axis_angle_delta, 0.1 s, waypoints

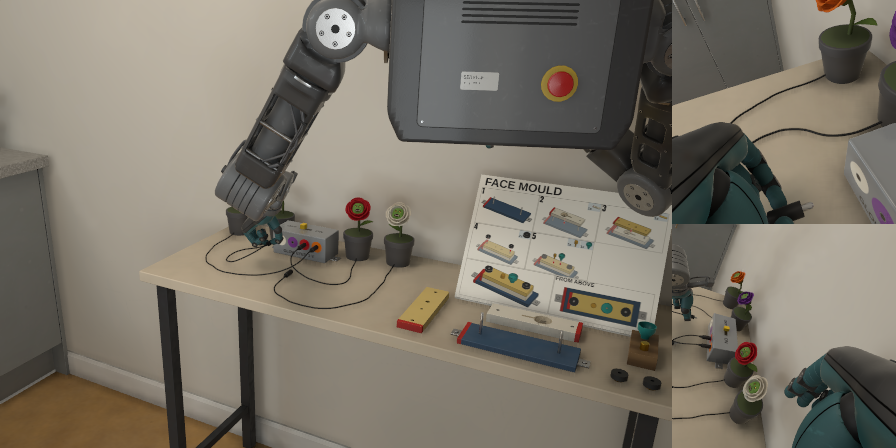R 391 -1 383, 0 0 -100, 81 59 0, 96, tips 15 -12 123, 21 106 124, 4 106 125, -13 107 122. L 525 465 53, 24 -31 -92, -31 -92 23, 1, tips 18 -34 106, 18 -57 108, 7 -44 64, -10 -42 56. Camera -984 141 661, 94 10 -33, 11 -99 2

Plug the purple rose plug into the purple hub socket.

right position: 0.1 0.0 0.0; rotation: -0.10 0.04 -0.99 0.2
left position: 1.1 -2.7 -1.8; rotation: -0.90 0.36 -0.25 6.0; gripper: 0.0; thumb: 0.0 -0.2 -0.1; index: 0.0 0.4 -0.2; middle: 0.0 -0.1 0.0; ring: 0.0 -0.1 0.1
